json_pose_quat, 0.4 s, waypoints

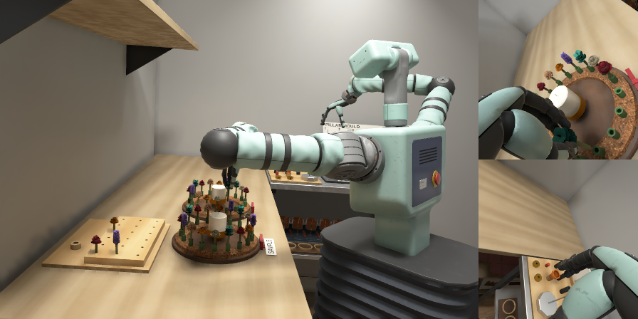R 456 -364 310, 0 0 -100, 100 0 0, 81, tips 13 -10 103, 18 89 104, 3 90 105. L 478 209 124, 1 2 -100, -94 35 0, 14, tips 13 -26 104, 20 -52 105, 6 -52 105. Base. Camera -383 1085 454, 67 -71 -20, -72 -69 7
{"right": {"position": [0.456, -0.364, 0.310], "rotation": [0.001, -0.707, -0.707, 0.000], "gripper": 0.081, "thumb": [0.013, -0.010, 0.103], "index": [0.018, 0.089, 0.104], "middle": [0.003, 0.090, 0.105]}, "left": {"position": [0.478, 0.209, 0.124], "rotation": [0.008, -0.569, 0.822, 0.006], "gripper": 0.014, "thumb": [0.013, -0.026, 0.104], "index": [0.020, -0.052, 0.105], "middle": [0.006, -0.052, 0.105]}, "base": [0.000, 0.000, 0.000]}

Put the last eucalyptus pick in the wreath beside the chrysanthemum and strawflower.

{"right": {"position": [0.456, -0.363, 0.310], "rotation": [0.001, -0.707, -0.707, -0.001]}, "left": {"position": [0.482, 0.210, 0.095], "rotation": [0.007, -0.569, 0.822, 0.005], "gripper": 0.000, "thumb": [0.014, -0.030, 0.103], "index": [0.020, -0.050, 0.104], "middle": [0.006, -0.050, 0.104]}}
